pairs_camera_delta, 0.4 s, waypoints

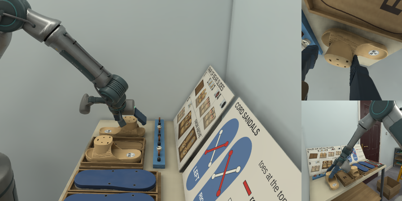R -117 86 1130, 2 50 87, -100 -1 3, 81. Base. Camera 517, 0 -94 -34

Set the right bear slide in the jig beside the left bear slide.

position x=+1 y=+0 z=-1 rotation rx=+0.0 ry=+0.0 rz=+0.1 grip=-33 | base forward=+0 left=+0 turn_left=+0.0
